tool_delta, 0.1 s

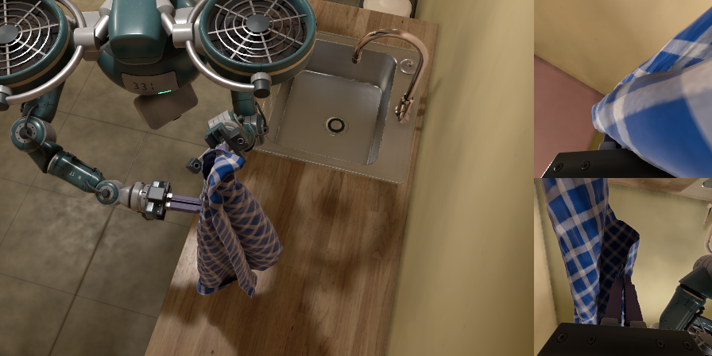R -131 1081 456, 99 3 -14, 14 0 99, 3. L -68 766 386, 8 -63 -77, 55 67 -50, 3. Camera 1458, 0 90 44, 100 0 0

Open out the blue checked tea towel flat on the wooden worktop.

R492494494502500500502 L495510506499500509502
